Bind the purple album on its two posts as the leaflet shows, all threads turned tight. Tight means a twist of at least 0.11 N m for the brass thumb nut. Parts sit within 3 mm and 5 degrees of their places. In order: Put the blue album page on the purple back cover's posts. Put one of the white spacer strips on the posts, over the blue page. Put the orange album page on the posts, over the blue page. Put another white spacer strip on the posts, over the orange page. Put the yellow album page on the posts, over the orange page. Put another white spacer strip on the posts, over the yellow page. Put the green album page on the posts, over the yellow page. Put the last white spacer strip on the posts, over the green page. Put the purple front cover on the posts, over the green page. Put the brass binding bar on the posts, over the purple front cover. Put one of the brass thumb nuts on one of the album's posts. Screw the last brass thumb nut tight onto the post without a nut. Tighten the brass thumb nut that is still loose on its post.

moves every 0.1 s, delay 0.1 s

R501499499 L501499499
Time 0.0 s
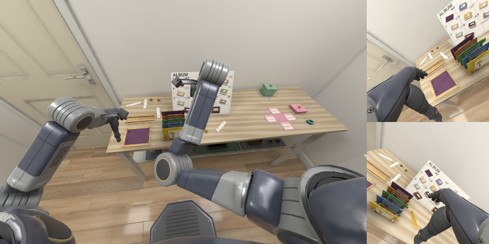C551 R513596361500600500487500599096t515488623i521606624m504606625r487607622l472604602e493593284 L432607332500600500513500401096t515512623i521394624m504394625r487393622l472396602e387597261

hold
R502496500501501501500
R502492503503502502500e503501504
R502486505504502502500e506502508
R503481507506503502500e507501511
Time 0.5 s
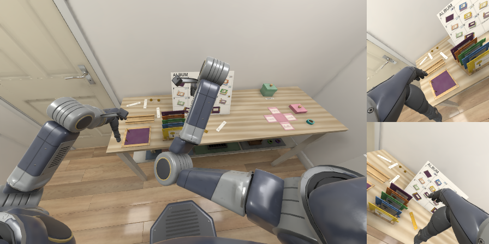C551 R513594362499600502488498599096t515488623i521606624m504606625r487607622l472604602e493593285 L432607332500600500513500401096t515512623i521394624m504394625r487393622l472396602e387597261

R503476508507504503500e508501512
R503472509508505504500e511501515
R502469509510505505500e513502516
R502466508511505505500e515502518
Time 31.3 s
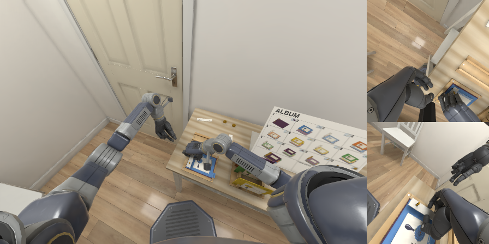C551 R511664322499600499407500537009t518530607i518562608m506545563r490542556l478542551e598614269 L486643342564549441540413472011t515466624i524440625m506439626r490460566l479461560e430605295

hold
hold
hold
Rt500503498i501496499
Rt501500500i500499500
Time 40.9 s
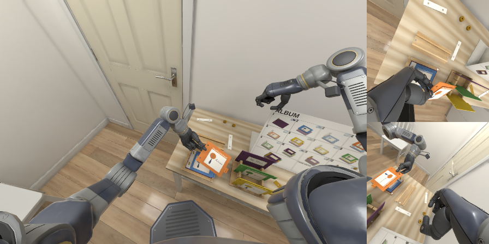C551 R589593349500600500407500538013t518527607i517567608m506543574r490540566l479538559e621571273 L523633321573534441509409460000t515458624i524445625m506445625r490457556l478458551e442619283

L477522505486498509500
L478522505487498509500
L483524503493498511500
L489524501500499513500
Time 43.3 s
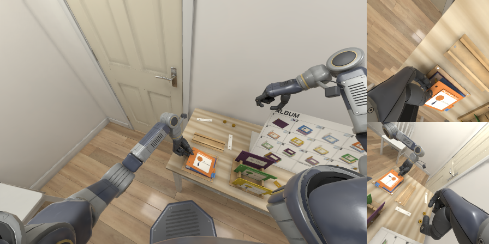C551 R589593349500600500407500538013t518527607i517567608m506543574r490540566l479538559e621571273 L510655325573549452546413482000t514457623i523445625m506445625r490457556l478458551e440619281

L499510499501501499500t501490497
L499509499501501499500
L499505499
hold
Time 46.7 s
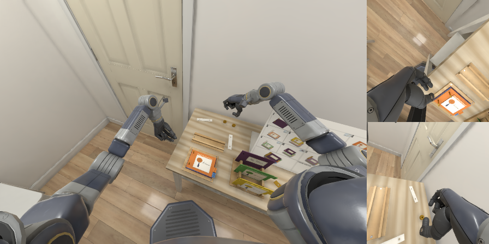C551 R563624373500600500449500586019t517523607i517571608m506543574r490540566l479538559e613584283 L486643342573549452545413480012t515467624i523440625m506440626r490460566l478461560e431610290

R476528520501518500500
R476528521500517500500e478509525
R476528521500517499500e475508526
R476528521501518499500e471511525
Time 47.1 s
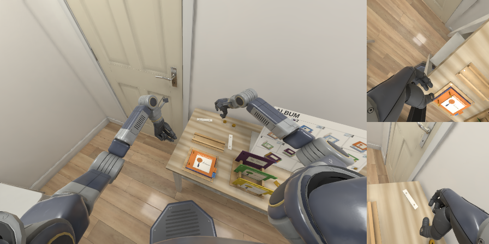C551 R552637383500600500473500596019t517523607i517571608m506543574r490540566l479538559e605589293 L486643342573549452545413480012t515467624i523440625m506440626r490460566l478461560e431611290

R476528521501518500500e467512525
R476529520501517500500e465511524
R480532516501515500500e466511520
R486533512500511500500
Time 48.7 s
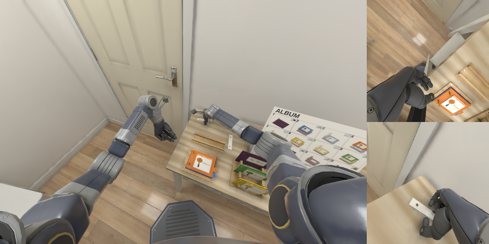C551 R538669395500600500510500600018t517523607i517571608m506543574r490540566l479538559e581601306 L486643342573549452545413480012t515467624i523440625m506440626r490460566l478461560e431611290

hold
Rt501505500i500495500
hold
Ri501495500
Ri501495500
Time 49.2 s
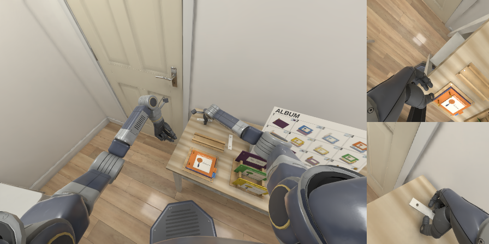C551 R538669395500600500510500600012t517527607i517566608m506543574r490540566l479538559e581601306 L486643342573549452545413480012t515467624i523440625m506440626r490460566l478461560e431611290

Rt500501500i501495500
Rt500502500i500495500
Rt500503499i500495500
Rt500500499i500499499
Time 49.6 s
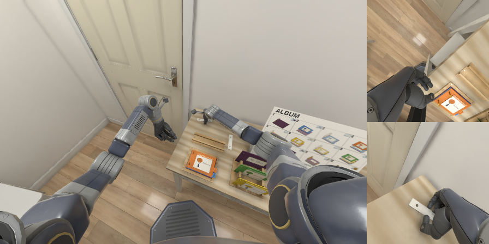C551 R538669395500600500510500600009t517529607i518562608m506543574r490540566l479538559e581601306 L486643342573549452545413480012t515467624i523440625m506440626r490460566l478461560e431611290

R500501498t500504498i501496498m500500498r500500498l500501499
Ri501496497m500500497r500500497l500501498
R500501499t500506498i501494498m500500497r500500497l501500497
R499502499500500499500t500506497i501493497m500500497r500500497l501500497
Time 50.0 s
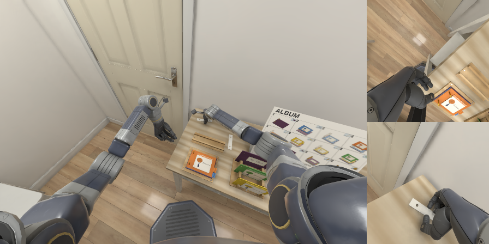C551 R538669395500600500510500600008t518529607i518562608m506543572r490540564l479539558e581601306 L486643342573549452545413480012t515467624i523440625m506440626r490460566l478461560e431611290

Ri501492497m500500497r500500497
R500501499t500507496i501491496m500500497r500500497l500500498
Rm500500497r500500497l500500498
hold
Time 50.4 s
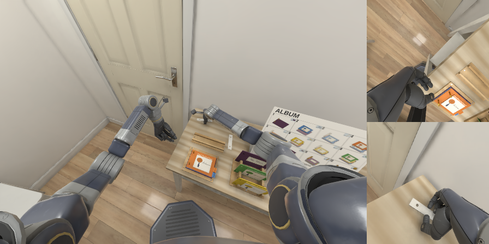C551 R538669396500600500510500600008t517530607i518562608m506543568r490540560l479539555e581601306 L486643342573549452545413480012t515467624i523440625m506440626r490460566l478461560e431611290

Rm500500497r500501497l500501498
hold
hold
R500493499m500501498r499501499l500501499
R499486497500499500500
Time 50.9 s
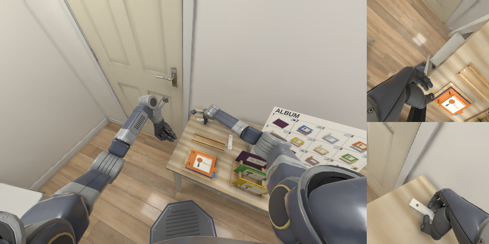C551 R538669395501600500510500600008t517530607i518562608m506543565r490541557l479540552e581601306 L486643342573549452545413480012t515467624i523440625m506440626r490460566l478461560e431611290

R496477489500495500500
R493472479500490500500m500501499r500501499l500501499
R490473472500486500500e522495488
R489479469500484500500e521495488
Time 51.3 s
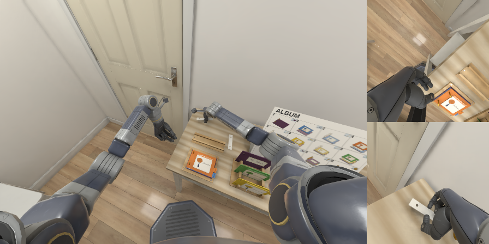C551 R536661390500600500502500600009t517530607i518562608m506545563r490542557l478541551e586600303 L486643342573549452545413480012t515467624i523440625m506440626r490460566l478461560e431611289

R488484467500483500500e519497487
R487486466499482500500
R487488466499483500500
R487491465499483500500
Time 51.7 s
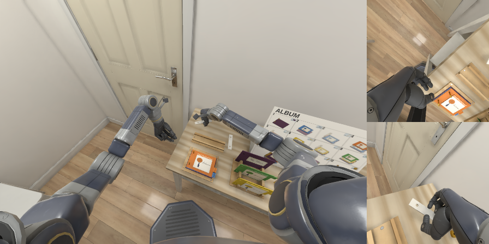C551 R531652377501600501476500597009t517530607i518562608m506545563r490542556l478542551e595598297 L486643342573549452545413480012t515467624i523440625m506440626r490460566l478461560e431610290

R486494464499483500500e513496488
R486496464500483501500e512495489
R486498464500483501500
R487499464499483500500
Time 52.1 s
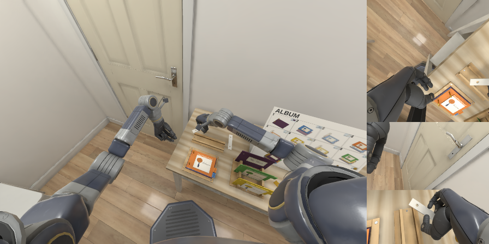C551 R525650361500600501452499588009t517530607i518562608m506545563r490542556l478542551e602597291 L486643342573549452545413480012t515467624i523440625m506440626r490460566l478461560e431611290

R487499464499483500500
R486500463500483500500
R486500463500483500500e507493497
R486499463499483500500e506491500
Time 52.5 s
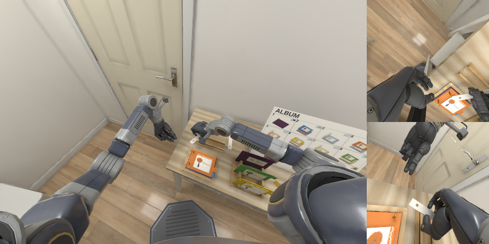C551 R519650345500600501430500572009t517530607i518562608m506545563r490542556l478542551e605596286 L486643342573549452545413480012t515467624i523440625m506440626r490460566l478461560e431611290

R486499463499483500500e505492500
R487500464500483500500e503493501
R488505468500484500500e502494503
R490510474500485500500e500495505
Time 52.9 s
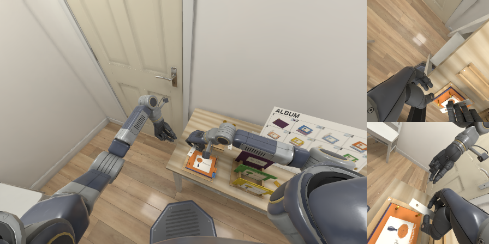C551 R514650329500600500414500551009t517530607i518562608m506545563r490542556l478542551e608593286 L486643342573549452545413480012t515467624i523440625m506440626r490460566l478461560e431610290

R494515484499490500500e498501503
R498517495e497506500
R499511499e497504500
hold
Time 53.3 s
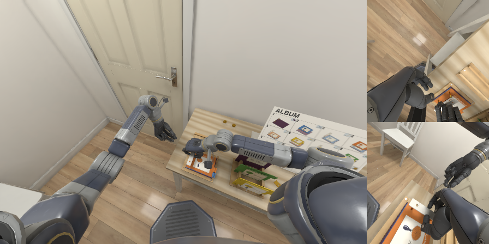C551 R511656322500600500407500537009t517530607i518562608m506545563r490542556l478542551e608593286 L486643342573549452545413480012t515467624i523440625m506440626r490460566l478461560e431610290

hold
R500500499
hold
hold
R499500499500499500500
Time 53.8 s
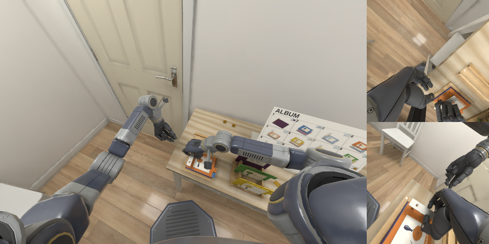C551 R511657322500600500407500538009t517530607i518562608m506545563r490542556l478542551e607593286 L486643342573549452545413480012t515467624i523440625m506440626r490460566l478461560e431611290

Rt500507497i502490495
R499503500
R500505499
R500506499
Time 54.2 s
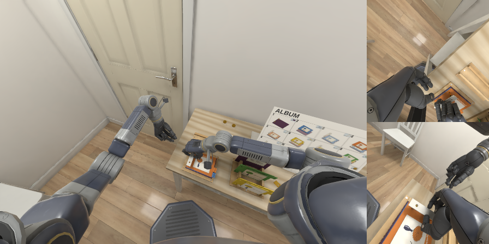C551 R511658322500600500407500537009t517530607i518562608m506545563r490542556l478542551e607593286 L486643342573549452545413480012t515467624i523440625m506440626r490460566l478461560e431610290

R500506499
R499507499
R499509499
R499509499
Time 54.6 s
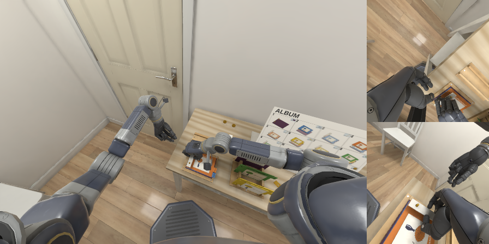C551 R511661322500600500407500537009t517530607i518562608m506545563r490542556l478542551e607595286 L486643342573549452545413480012t515467624i523440625m506440626r490460566l478461560e431610290

R500508499
R500505499
hold
hold
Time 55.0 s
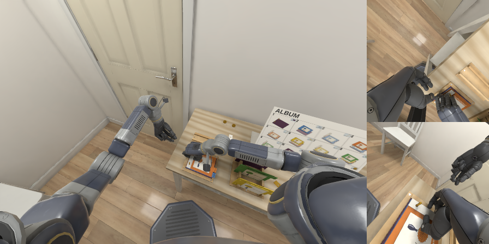C551 R511664322500600500407500537009t517530607i518562608m506545563r490542556l478542551e606596285 L486643342573549452545413480012t515467624i523440625m506440626r490460566l478461560e431610290

Rt500506497i501493496
Rt500502499i500497499
Rt500499500i500501500
Rt500497500i500502500
Rt500496501i500504500
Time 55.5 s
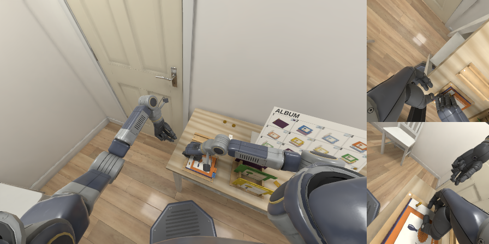C551 R511664322500600500407500537009t517529608i518562608m506545563r490542556l478542551e606596285 L486643342573549452545413480012t515467624i523440625m506440626r490460566l478461560e431610290

Rt500498500i500504500m500499504r500498502l500499501
Rt500500499m500498507r500498506l501498505
Rm500499507
Rm500500506l500499503
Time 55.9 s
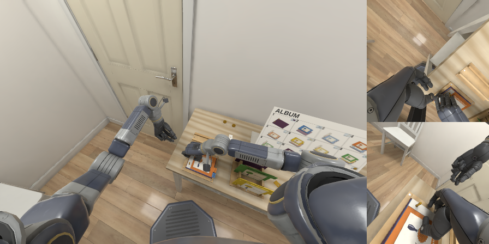C551 R511664322500600500407500537014t517526607i518566608m506544567r490541558l478541553e606596285 L486643342573549452545413480012t515467624i523440625m506440626r490460566l478461560e431610290

Rm500500504r500500502l500500502
R500497499m500500503r500500502
R500487499r500500502l501500502
R500477499m500500501r500500502
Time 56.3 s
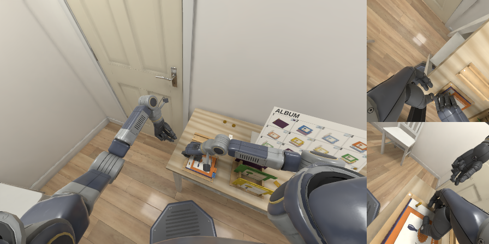C551 R511664322500600500407500537013t517527607i518566608m506543573r490540563l478540556e606596285 L486643342573549452545413480012t515467624i523440625m506440626r490460566l478461560e431610290

R500473499r500500502l500500502
R499475498500499500500r500500502
R499484498
R499494499500500500500l501499501
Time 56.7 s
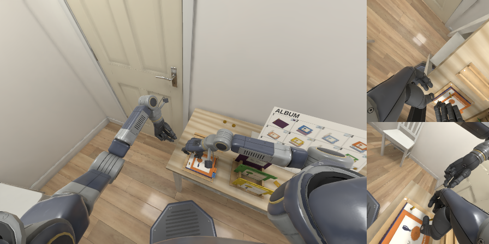C551 R511653322500600500407500536013t517527607i518566608m506543574r490540565l478540559e608592287 L486643342573549452545413480012t515467624i523440625m506440626r490460566l478461560e431611290

hold
hold
hold
hold
Le496497502
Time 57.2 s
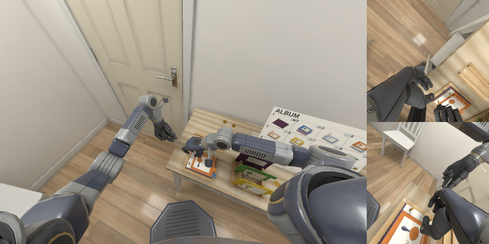C551 R511652322500600500407500536013t517527607i518566608m506543574r490540566l479539560e608591287 L486643342573549452545413480012t515467624i523440625m506440626r490460566l478461560e431610290

Le490494503
Le486490505
Le485488506
Le485487506
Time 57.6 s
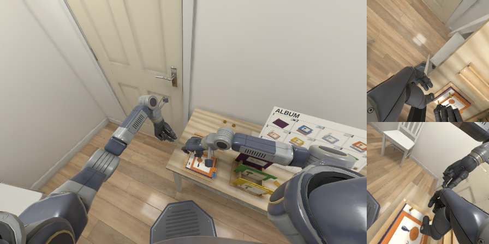C551 R511652322500600500407500536013t517527607i518566608m506543574r490540566l479539560e608591287 L486643342573549452545413480012t515467624i523440625m506440626r490460566l478461560e427608291

Le486486506
Le489488505
hold
hold
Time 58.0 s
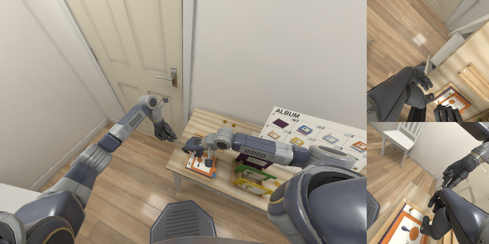C551 R511652322500600500407500536013t517527607i518566608m506543574r490540566l479539560e608591287 L486643342573549452545413480012t515467624i523440625m506440626r490460566l478461560e421603293

hold
R517486499 L510500491506503496500
R534472499 L520500483513505492500
R540468498 L523499479515506491500
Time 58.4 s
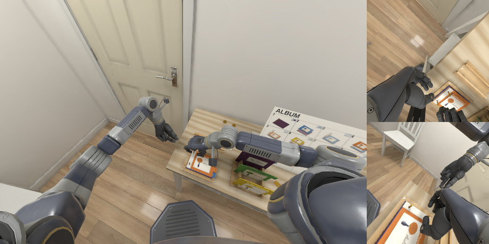C551 R516648322500600500407500536013t517527607i518567608m506543574r490540566l479539560e611589285 L490643340574549453541413474012t515467624i523440625m506440626r490460566l478461560e421604291

R540469498e523466472 L523499479514506491500e495518479
R540470499 L522500480514506491500e497517479
R541472499 L521500481514506491500e500518477
R543477499 L522500481514506491500e502518476
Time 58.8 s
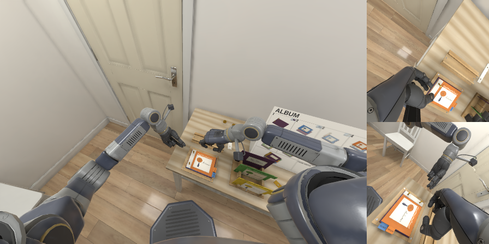C551 R534634322500600500407500536013t517527607i518567608m506543574r490540566l479539560e621574272 L500643332576549457526417451012t515467624i523440625m506440626r490460566l478461560e419613282

R546482499 L522500481514505491500e504517475
R548488499 L522500480514505491500e505517474
R549494499 L522500480514506491500
R549498499500501499500 L522500481514506491500
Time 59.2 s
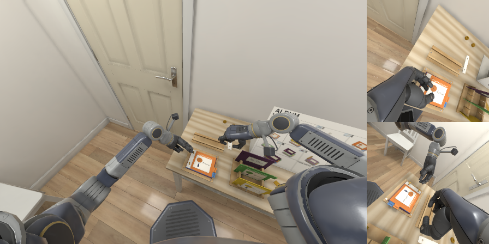C551 R555627322499600500407499537013t517527607i518567608m506543574r490540566l479539560e625569254 L510643324579547461510427432012t515467624i523440625m506440626r490460566l478461560e420621271

R549499499 L522500481514506491500
R550501499e498500483 L522500481514506491500
R550502499e498500488 L522501481514506491500
R549503499e499500491 L522501480514506491500
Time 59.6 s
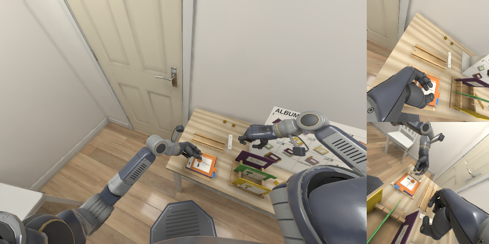C551 R578627322500600500407500537013t517527607i518567608m506543574r490540566l479539560e624571243 L521644316582544463493444418012t515467624i523440625m506440626r490460566l478461560e425628258

R549505499e499502496 L521500480514506491500
R548507499e500501501 L521500481513506491500
R547508499 L522499482513505491500e514504474
R547508499 L522500482514505491500e494499491
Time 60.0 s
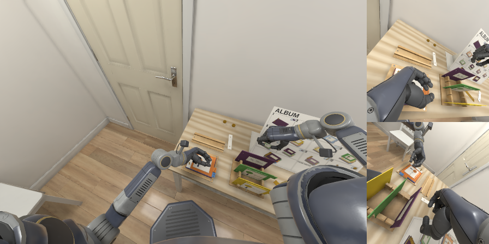C551 R600630323500600500407500537013t517527607i518567608m506543574r490540566l479539560e623571240 L531644308584540464479464409012t515467624i523440625m506440626r490460566l478461560e433632243

R545508499 L521500481514506491500
R528505499 L521501480514506491500
L522501480514506491500
R500499499 L527505479511505492500
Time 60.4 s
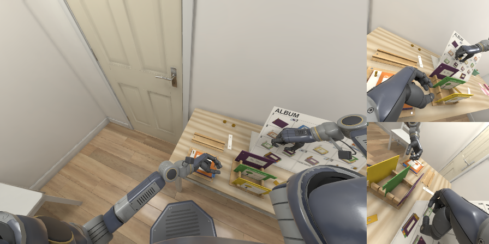C551 R616633322500600500407499537013t517527607i518567608m506543574r490540566l479539560e623573243 L541644300586537466468488406012t515467624i523440625m506440626r490460566l478461560e428631242

L531507480508504494500
L522505487505502497500
L507502495
R498499499
